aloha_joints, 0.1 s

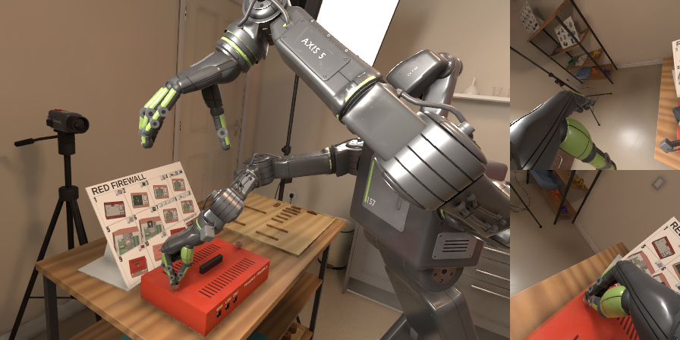R joints 75 19 -86 85 39 -84 87, 580 -66 107, 0 1 -100, 95 -32 -1, 0, tips 16 45 123, 25 52 126, 6 49 124, -10 43 56, -22 42 51. L joints 110 23 -68 72 71 -99 44, 577 122 479, 0 0 -100, -100 0 0, 96, tips 15 12 123, 21 -106 124, 4 -106 125, -13 -107 122, -28 -104 102. Torso joints 441. Base. Camera 599 617 568, -25 -93 -25, -97 23 11
[1.927, 0.401, -1.194, 1.254, 1.231, -1.727, 0.775, 1.00, 0.015, 0.012, 0.123, 0.021, -0.106, 0.124, 0.004, -0.106, 0.125, -0.013, -0.107, 0.122, -0.028, -0.104, 0.102, 1.303, 0.339, -1.499, 1.485, 0.681, -1.471, 1.520, 0.00, 0.016, 0.045, 0.123, 0.025, 0.052, 0.126, 0.006, 0.049, 0.124, -0.010, 0.043, 0.056, -0.022, 0.042, 0.051, 0.441, 0.000, 0.000, 0.000]

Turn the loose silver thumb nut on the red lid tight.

[1.925, 0.400, -1.195, 1.250, 1.230, -1.724, 0.773, 1.00, 0.015, 0.012, 0.123, 0.021, -0.106, 0.124, 0.004, -0.106, 0.125, -0.013, -0.107, 0.122, -0.028, -0.104, 0.102, 1.278, 0.143, -1.457, 1.232, 0.666, -1.760, 1.880, 0.00, 0.016, 0.053, 0.120, 0.022, 0.043, 0.123, 0.006, 0.046, 0.122, -0.011, 0.043, 0.055, -0.022, 0.042, 0.051, 0.442, 0.000, 0.000, 0.000]
